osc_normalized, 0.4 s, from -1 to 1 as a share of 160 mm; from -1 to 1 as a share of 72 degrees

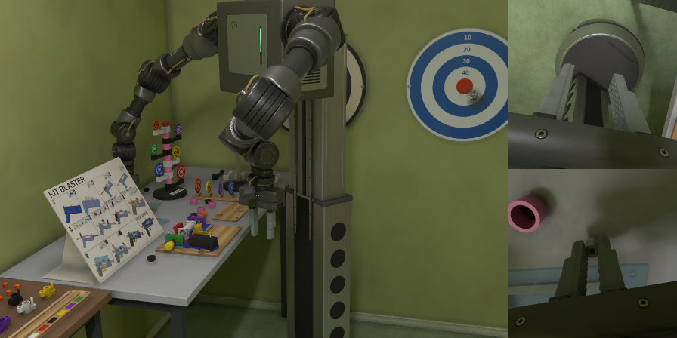R 302 -643 33, 0 0 -100, -54 -84 0, 12. L 250 249 181, 0 0 -100, 42 -91 0, 37. Base. Camera 992 1447 716, -50 -83 -25, -85 52 -3

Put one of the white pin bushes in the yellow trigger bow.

[-0.075, 0.434, 0.371, -0.004, 0.002, 0.151, 0.85, 0.000, 0.000, 0.000, 0.000, 0.000, 0.000, 0.32, 0.000, 0.000, 0.000]
